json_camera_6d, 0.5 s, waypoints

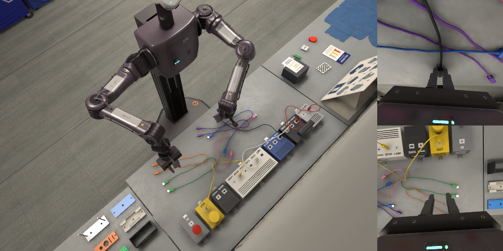R -65 209 1287, 27 60 76, -74 63 -24, 30. L 190 -53 1614, -13 13 98, -82 55 -18, 12. Base. Camera 1438, -10 -46 -88
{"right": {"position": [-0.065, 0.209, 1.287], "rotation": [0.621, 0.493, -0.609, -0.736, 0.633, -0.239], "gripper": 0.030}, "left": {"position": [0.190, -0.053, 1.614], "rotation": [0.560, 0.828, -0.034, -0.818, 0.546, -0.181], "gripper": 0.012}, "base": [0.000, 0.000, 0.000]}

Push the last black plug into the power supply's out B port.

{"right": {"position": [-0.065, 0.209, 1.286], "rotation": [0.621, 0.493, -0.609, -0.736, 0.633, -0.239], "gripper": 0.030}, "left": {"position": [0.213, -0.078, 1.574], "rotation": [0.582, 0.790, -0.193, -0.813, 0.554, -0.181], "gripper": 0.000}, "base": [0.000, 0.000, 0.000]}
